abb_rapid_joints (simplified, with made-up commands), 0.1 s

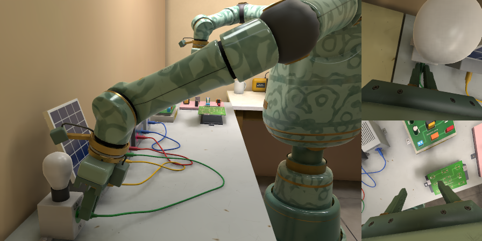R joints 121 69 -125 127 -119 88 -138, 383 -312 206, 8 -1 -100, -19 -98 0, 80. L joints 74 60 -96 66 101 -51 21, 553 493 48, 34 -1 -94, -1 -100 1, 10. Torso joints 361. Base. Camera 339 984 358, 8 -96 -26, -100 -9 1
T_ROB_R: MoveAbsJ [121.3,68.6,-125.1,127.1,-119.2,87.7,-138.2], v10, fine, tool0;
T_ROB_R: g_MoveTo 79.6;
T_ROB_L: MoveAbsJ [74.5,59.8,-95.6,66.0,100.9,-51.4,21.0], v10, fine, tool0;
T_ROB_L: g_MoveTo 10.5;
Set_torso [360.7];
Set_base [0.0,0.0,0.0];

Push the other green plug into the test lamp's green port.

T_ROB_R: MoveAbsJ [120.9,67.8,-124.9,126.2,-118.7,87.4,-138.3], v40, fine, tool0;
T_ROB_L: MoveAbsJ [74.1,57.6,-94.8,62.4,100.7,-49.4,19.5], v150, fine, tool0;
T_ROB_L: g_MoveTo 0.0;
